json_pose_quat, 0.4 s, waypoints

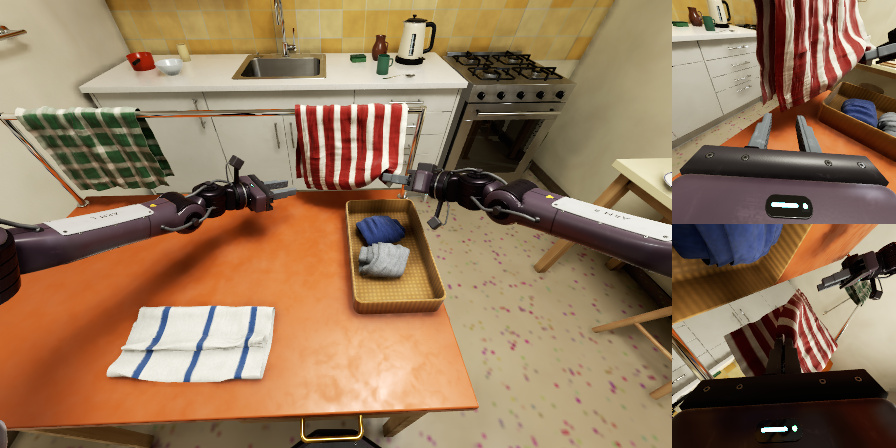R 692 -135 1006, 59 76 -28, -56 63 54, 2. L 720 136 952, 59 -75 -29, -78 -62 1, 34. Base. Head 0 46. Camera 137 0 1411, 69 0 -72, 0 -100 0
{"right": {"position": [0.692, -0.135, 1.006], "rotation": [0.439, -0.123, 0.789, 0.412], "gripper": 0.002}, "left": {"position": [0.720, 0.136, 0.952], "rotation": [0.261, 0.725, -0.347, 0.535], "gripper": 0.034}, "base": [0.000, 0.000, 0.000], "head": [0.000, 0.800]}

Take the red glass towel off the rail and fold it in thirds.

{"right": {"rotation": [0.439, -0.127, 0.789, 0.411], "gripper": 0.000}, "left": {"position": [0.720, 0.135, 0.952], "rotation": [0.263, 0.726, -0.345, 0.535]}, "base": [0.000, 0.001, 0.000]}
